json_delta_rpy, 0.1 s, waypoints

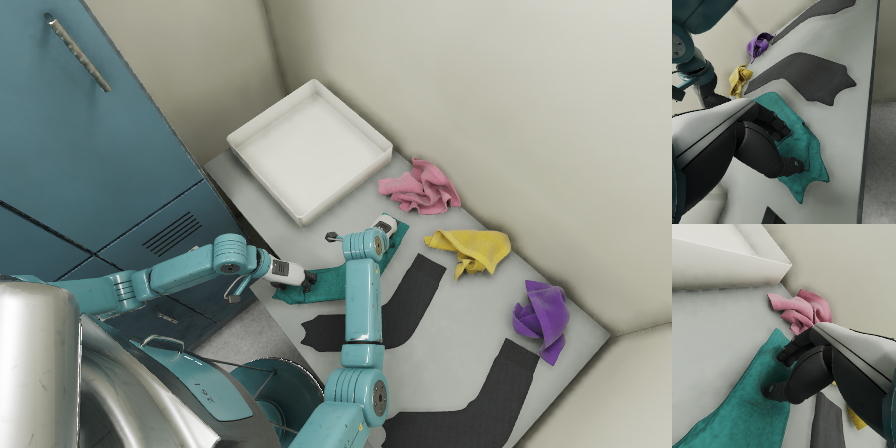R 612 -78 820, 0 0 -100, 100 0 0, 43, tips 15 17 125, 21 74 127, 4 75 126. L 389 35 820, 0 0 -100, -57 82 0, 43, tips 15 -18 126, 23 -75 127, 4 -77 126. Base. Camera 266 -257 1744, 31 30 -90, 57 -82 -7

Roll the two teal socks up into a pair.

{"right": {"position": {"x": 4.8, "y": -0.1, "z": -0.2}, "rotation": {"roll": 0.1, "pitch": 0.1, "yaw": 0.0}, "grip": 0.66, "thumb": {"thumb_x": 0.0, "thumb_y": -8.8, "thumb_z": -1.1}, "index": {"index_x": -0.3, "index_y": 12.6, "index_z": -2.4}, "middle": {"middle_x": -0.1, "middle_y": 9.4, "middle_z": -0.9}}, "left": {"position": {"x": -3.1, "y": 4.1, "z": -0.1}, "rotation": {"roll": -0.5, "pitch": 0.4, "yaw": -0.5}, "grip": 0.67, "thumb": {"thumb_x": 0.0, "thumb_y": 10.0, "thumb_z": -1.1}, "index": {"index_x": -2.2, "index_y": -13.2, "index_z": -2.9}, "middle": {"middle_x": 0.0, "middle_y": -8.9, "middle_z": -1.2}}}
